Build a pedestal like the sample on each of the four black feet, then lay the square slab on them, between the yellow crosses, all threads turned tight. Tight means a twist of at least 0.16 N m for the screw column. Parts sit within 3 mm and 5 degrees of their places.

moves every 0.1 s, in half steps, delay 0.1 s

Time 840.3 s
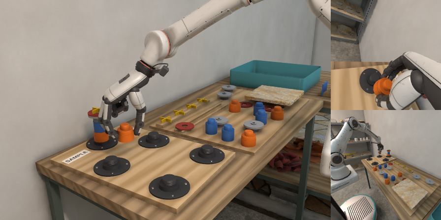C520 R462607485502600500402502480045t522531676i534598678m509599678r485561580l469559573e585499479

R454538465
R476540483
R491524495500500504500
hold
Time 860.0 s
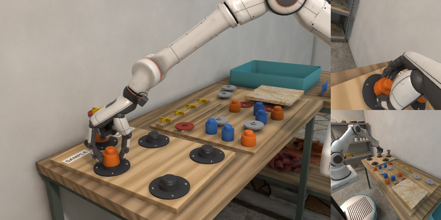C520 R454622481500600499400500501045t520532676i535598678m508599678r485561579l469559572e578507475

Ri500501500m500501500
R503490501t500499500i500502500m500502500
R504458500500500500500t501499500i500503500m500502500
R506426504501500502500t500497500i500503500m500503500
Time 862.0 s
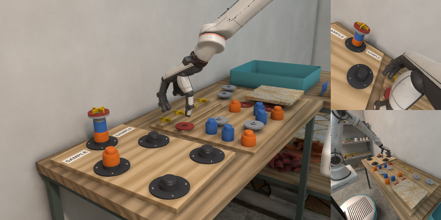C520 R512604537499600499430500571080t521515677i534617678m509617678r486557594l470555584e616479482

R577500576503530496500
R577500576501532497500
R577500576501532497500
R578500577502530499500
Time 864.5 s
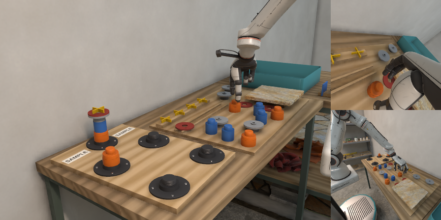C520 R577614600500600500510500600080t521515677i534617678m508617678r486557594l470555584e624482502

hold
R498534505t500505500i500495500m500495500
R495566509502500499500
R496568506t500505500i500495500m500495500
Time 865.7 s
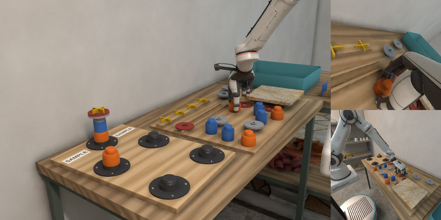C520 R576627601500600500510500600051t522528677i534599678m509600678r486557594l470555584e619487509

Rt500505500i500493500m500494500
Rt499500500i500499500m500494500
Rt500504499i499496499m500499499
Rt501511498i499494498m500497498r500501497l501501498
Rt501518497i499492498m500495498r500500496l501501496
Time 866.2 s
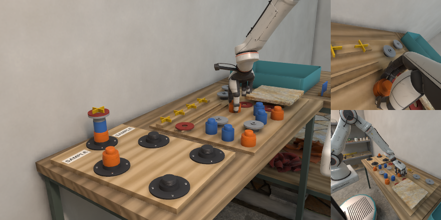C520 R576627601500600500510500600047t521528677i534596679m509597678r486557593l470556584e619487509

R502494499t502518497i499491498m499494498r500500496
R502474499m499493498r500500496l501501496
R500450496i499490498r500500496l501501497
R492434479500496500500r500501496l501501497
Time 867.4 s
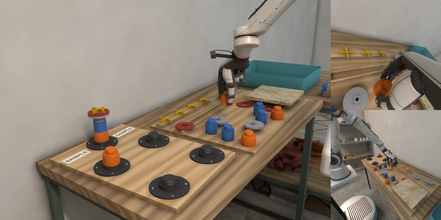C520 R559607568501600501487499599046t521529677i534596679m509596678r486560580l469559573e627475485

R453498400498480501500r500502499
R453498400496480502500
R450498400496480500500
R451498401497480499500
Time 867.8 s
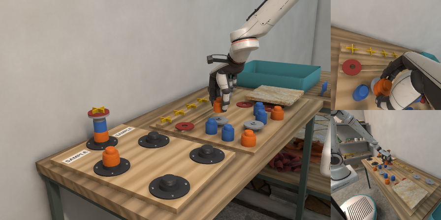C520 R548607546501600502472499596046t521529677i534596679m509596678r486561580l469559573e629474478

R453496400496480502500
R453496400496478502500
R453498400496478500500
R451498401497480499500
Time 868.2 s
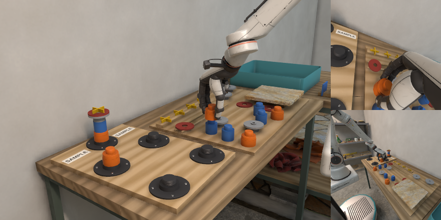C520 R537606525501600501458499591046t521529677i534596679m509596678r486561580l469559573e629473473

R451496401498480501500
R453496400496480502500
R454498402496480500500
R451498401497480499500
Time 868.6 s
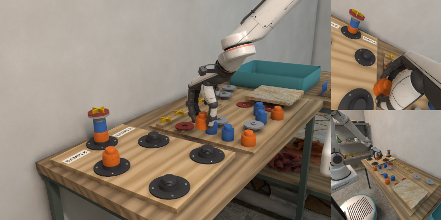C520 R527605504501600501446499584046t521529677i534596679m509596678r486561580l469559573e626474469

R451496401498480501500
R452494403496480502500
R455496404496480500500
R454496402498480501500
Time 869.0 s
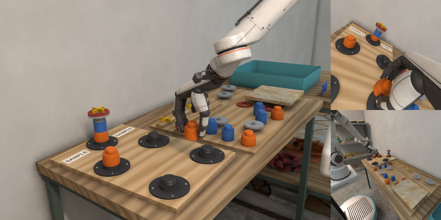C520 R516605483501600501434500575046t521529677i534596679m509596678r486561580l469559573e621475465

R451498401498480501500
R452500403496480502500
R453508405496480502500
R458520411498480501500
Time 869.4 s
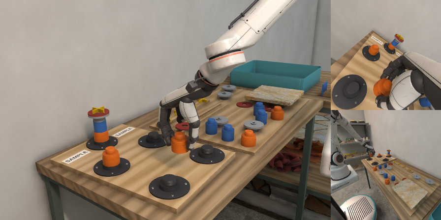C520 R505605461501600501424500565046t521529677i534596679m509596678r486561580l469559573e614478459

R463532425498484501500
R475542450496490502500
R488542475
R498524492498498501500
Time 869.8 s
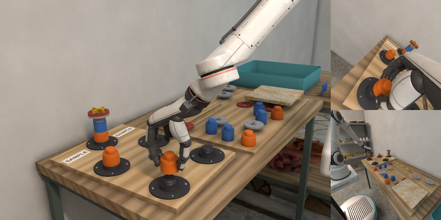C520 R499614450501600501419500558046t521529677i534596679m509596678r486561580l469559573e605483455

R501506497
hold
R503498501499500503500
hold
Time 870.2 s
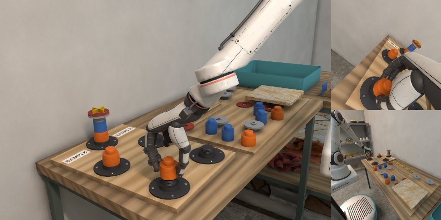C520 R499615449500600500419500558046t521529677i534596679m509596678r486561580l469559573e605483454

hold
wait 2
R502498504
hold
hold
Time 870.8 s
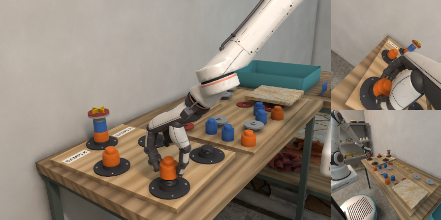C520 R499615449500600500419500558046t521529677i534596679m509596678r486561580l469559573e605483455

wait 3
R501500502
R502504504
R504506503
R503506501i498490497m500494498
R502506499
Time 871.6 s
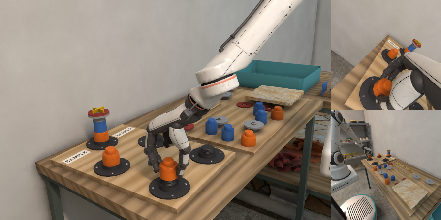C520 R499616450500600500419500558046t521529677i534596679m509596678r486561580l469559573e604484455

R503508501
R503506501500512500500
R503502501500534500500
R502500499500550500500
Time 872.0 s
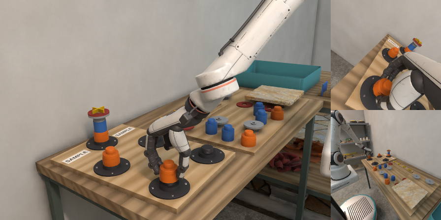C520 R499618450500600500423500564046t521529677i534596678m509596678r486561580l469559573e602486453

R503498501500500500500
hold
hold
hold
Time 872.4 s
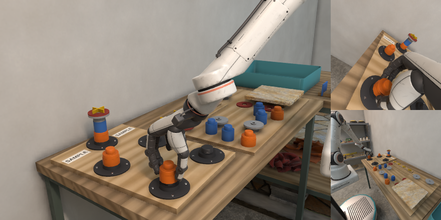C520 R499618450500600500426500567046t522529677i534596678m509596678r486561580l469559573e602486453

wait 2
R500496500t500516497
R488498495t500507499i499495499m500497499
R473498491t501500500i500501500m500501500
R462498492t503500500
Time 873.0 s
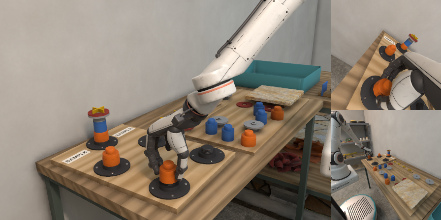C520 R497618449500600500426500567047t518527677i533594678m509596678r486561580l469559573e600487452

R460500500t503501500i501505501m500502500
R463500511t500501499i500504500m500503500
R465498519t499501500i500504500m500504500
R467498528t498497499i500512499m500512500r500500504l500500503
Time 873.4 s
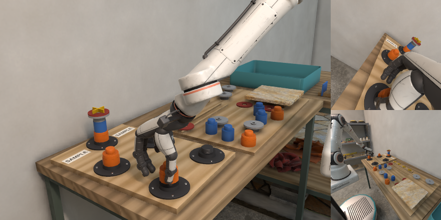C520 R489618449501600500426500567056t524521677i534599678m509599678r486561580l469559573e595491452

R470498535t496494499i500514500m500514500r500500506l501497507
R479500544t494495499r500498506l500498505
R489500546t493497500r500495506l501497507
R502500550t490501500i500501500r500497507l501499506
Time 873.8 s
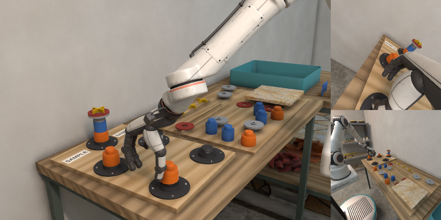C520 R482618456500600500426500568077t529514676i534613678m509613678r486560586l469557578e592492455

R518500549t487500500r500499506l501498504
R532500538t486496500r500500503l501500502
R544502525t488492499r500500502l500500501
R546502508t493490500
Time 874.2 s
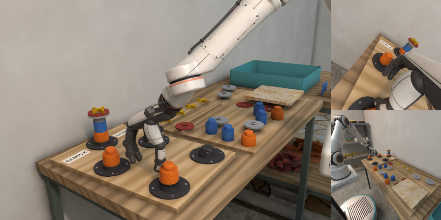C520 R485618465500600500427500568069t518523676i534613678m509613678r486557592l470555584e595489459

R544502498t498490500
R539500488t502493500
R534500479500500500500t505495500
R525498474t506498500
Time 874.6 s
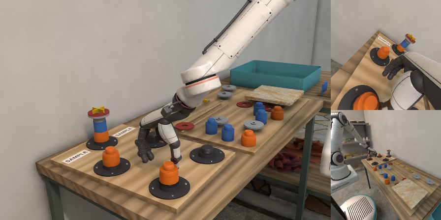C520 R494619464500600500426500567079t514513676i534613678m509613678r486557593l469556584e600486458

R520500472t507500501
R512500470t506502501
R505498469t506503501
R496498469t506504500
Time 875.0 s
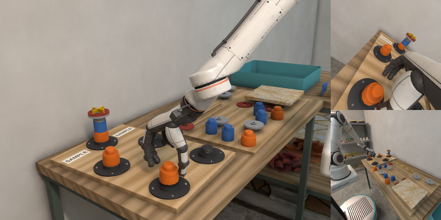C520 R497619457500600500426500567080t518512677i534613678m509613678r486557593l469556584e601486455

R489500472t506504500
R480498477t505505500
R474498484t504505500
R471498490t503506500
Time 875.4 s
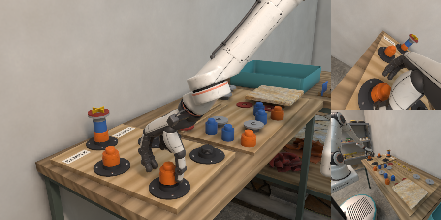C520 R494619451500600500426500567079t523513677i534613678m509613678r486557593l469556584e598488453

R470498497t501507500
R468498507t500507500
R469498513t498508500
R471498523t497508500
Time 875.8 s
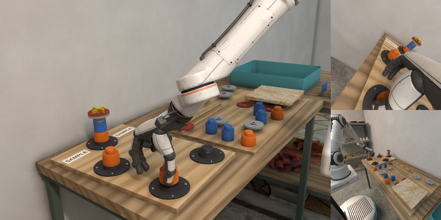C520 R487619450500600500426500567077t526515677i534613678m509613678r486557593l469556584e594491452

R475498530t496506500
R483498537t494504499
R493498544t493502499
R507500546t492500499
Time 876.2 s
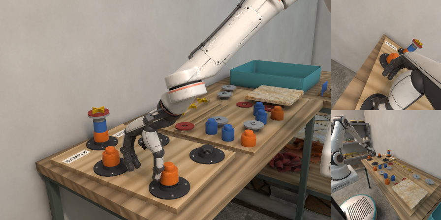C520 R482619456500600500426500568069t526522677i534613678m509613678r486557593l469556584e591493455

R519500542t492497500
R530502534t492494500
R539502525t493491500
R544500512t496489500
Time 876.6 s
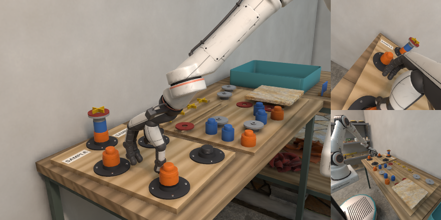C520 R485619464500600499426500568066t519526676i534613678m509613678r486557593l469556584e594490458

R545500500t499488500
R540500487t502489501
R534500479t504491501
R526500476t506493501
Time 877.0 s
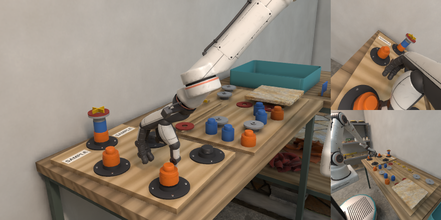C520 R494620464500600500426500567076t515516676i534613678m509613678r486557593l469556584e599486458

R520500472t507496500
R511498468t507499500
R506498466t506501500
R510500457t506503500
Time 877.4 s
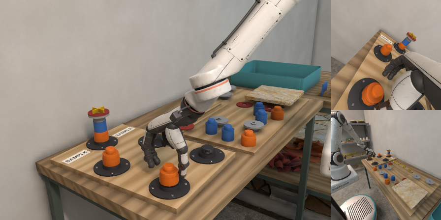C520 R497620457500600500426500567081t519510676i534613678m509613678r486557593l469556584e600486455

R515500453t504505500
R512498470t499506500
R506498490t498506500
Rt497505500
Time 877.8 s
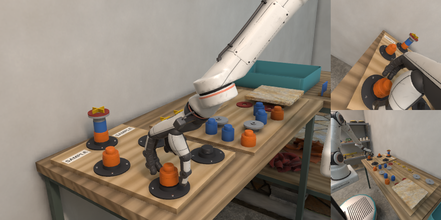C520 R499620449500600500426499567076t523516676i534613678m509613678r486557593l469556584e601486452

hold
R497498504
R477498507
R456500511
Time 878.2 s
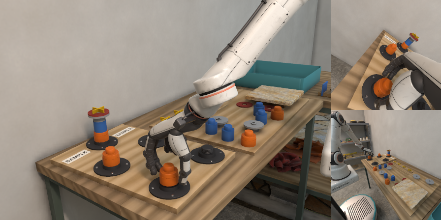C520 R498620450500600500426500567072t521519676i534613678m509613678r486557593l469556584e599487452

R457500508
R466498503498500501500
R468498507t500509500
R471500514t499511500
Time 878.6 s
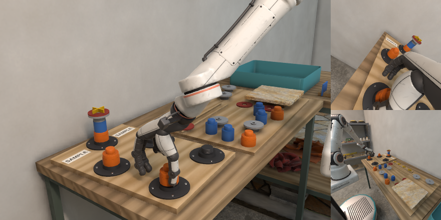C520 R489620450501600499426501567080t523512677i534613678m509613678r486557593l469556584e594491452

R473500522t497512500
R477498529t496512500
R484500535t494509499
R493500539t493506499
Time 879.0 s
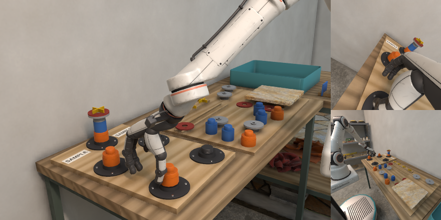C520 R483621454500600499426501568069t526522677i534613678m509613678r486557593l469556584e591493454

R503500543t493502499
R513498540t494499500
R526498534t495496500
R533498526t498495500
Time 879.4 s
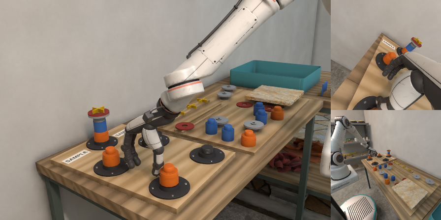C520 R483621463500600499426501567065t519527676i534613678m509613678r486557593l469556584e592492458

R539500516t501493500
R543500506t502493500
R541498493t503493501
R536500482t503493501
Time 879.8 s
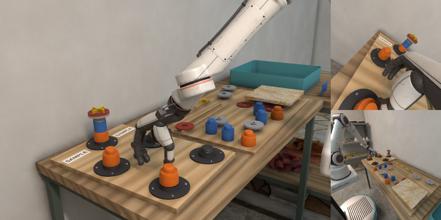C520 R491621466500600499426501567069t518523676i534613678m509613678r486557593l469556584e597488459

R528500475t504494501
R523500471
R514498466t506495500
R508498462t507498500
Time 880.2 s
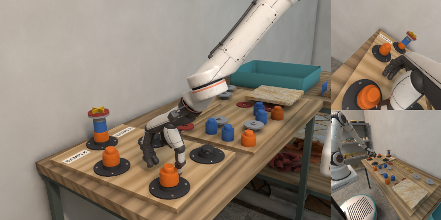C520 R497621461500600499426501567075t517517677i534613678m509613678r486557593l469556584e600486457

R509496451t508500500
R512496443t507503500
R511496459t504504500
Rt498504500
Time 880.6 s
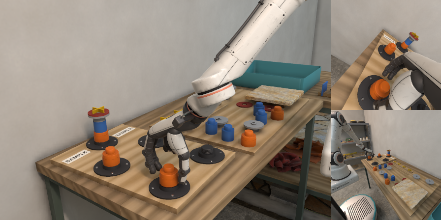C520 R499621450500600500426500567076t525516676i534613678m509613678r486557593l469556584e600486452

Rt497503500
R501498502t497502500
R496498502
R478498504
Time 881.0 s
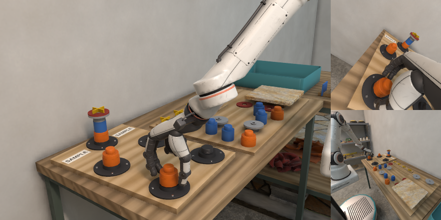C520 R499621449500600499426500567072t522519676i534613678m509613678r486557593l469556584e600487452

R458498510
R456498506502500499500
R465498502t500504500
R470498506t499509500
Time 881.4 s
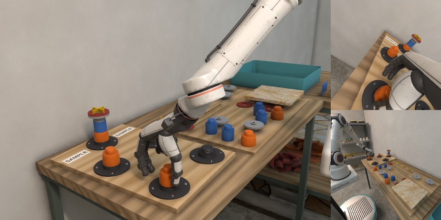C520 R491621450501600500426501567080t523512677i534613678m509613678r486557593l469556584e595491452

R471498510t498511500
R479500502t497512500
R488498490t495511499
R509498478t496507499
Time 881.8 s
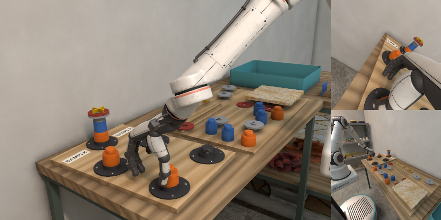C520 R485621450501600500426501568071t523521677i534613678m509613678r486557593l469556584e592493452

R531498473t498503499
R547498483t500497500
R554496500t501495501
R550498515t501495501
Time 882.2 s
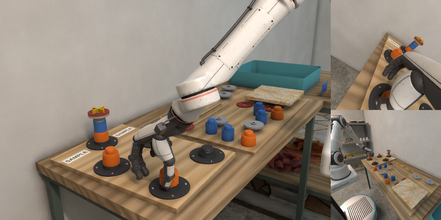C520 R492621446500600500426500567068t520524676i534613678m509613678r486557593l469556584e597489451

R543498523
R526498516
hold
hold
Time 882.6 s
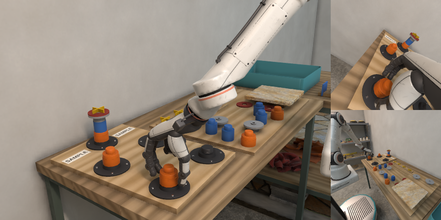C520 R499621449500600500426500567072t521520677i534613678m509613678r486557593l469556584e600487452

R501498502
Rt500503500i500497500m500498500
Rt500506500i500495500m500495500
Ri500495500
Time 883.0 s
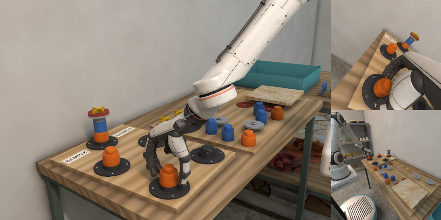C520 R499621449500600500426500567069t521521677i534612678m509612678r486557593l469556584e600487452

Rt500505500i500495500m500495500
Rt500504500i500495500m500495500
Rt500504500i500495500
Rt500504500i500495500m500495500
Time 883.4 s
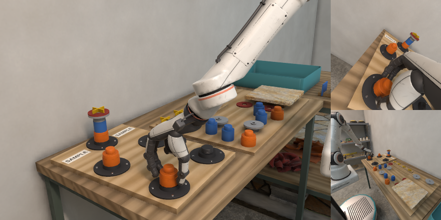C520 R499621449500600500426500567056t521528677i534605678m509606678r486557593l469556584e600487452

Rt500504500i500495500m500495500
Rt500505500i500495500
Rt500500499i500495500m500496500
Ri500499500m500496500
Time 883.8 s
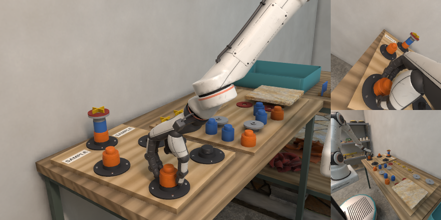C520 R499621449501600500426500567048t521530677i534600678m509600678r486557593l469556584e600487452

Rm500495500
Rt501506500i499497500m501500500l501500500
Rt501513499i499494499m500498499r500500497l501500497
Rt502519497i499491498m500495498r500500496l501501496
Rt501519496i499490497m500493497r500500496
